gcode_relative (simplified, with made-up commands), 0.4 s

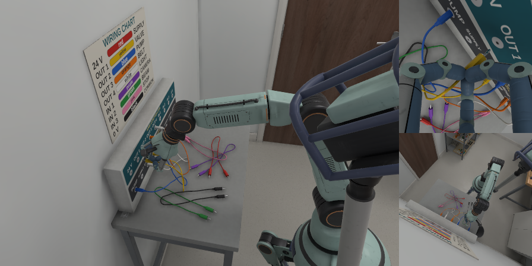R 570 170 165, 48 9 -87, 60 -76 24, 2, tips 0 -9 132, 7 4 128, -7 7 133. Base. Camera 131 664 829, 35 -68 -64, -89 -45 -2

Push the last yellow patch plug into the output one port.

G91 G1 X2.1 Y1.4 Z-0.1 A0.0 B0.0 C0.0 S0.0
M100 (thumb) 0.0 -1.1 1.6
M100 (index) 1.9 0.5 1.9
M100 (middle) -1.2 0.7 1.7
